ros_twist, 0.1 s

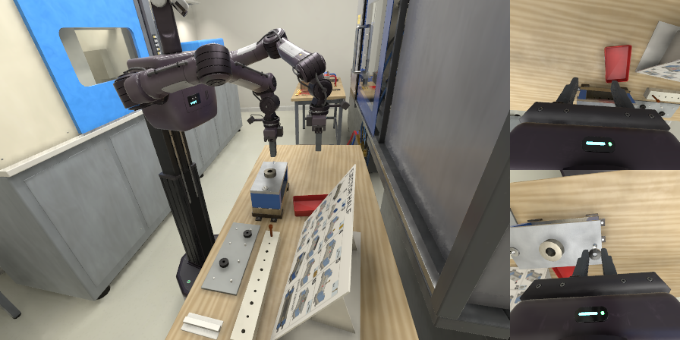R 398 100 180, 0 0 -100, -24 97 0, 22. L 589 106 238, 0 0 -100, 25 -97 0, 62. Base. Camera 806 -739 624, -45 75 -49, 88 47 -10

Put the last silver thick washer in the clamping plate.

right_twist: {linear: {x: 0.000, y: 0.000, z: -0.050}, angular: {x: 0.00, y: 0.00, z: 0.00}}
right_gripper: {position: 0.000}
left_twist: {linear: {x: 0.000, y: 0.000, z: 0.000}, angular: {x: 0.00, y: 0.00, z: 0.00}}
left_gripper: {position: 0.062}
cmd_vel: {linear: {x: 0.000, y: 0.000}, angular: {z: 0.00}}
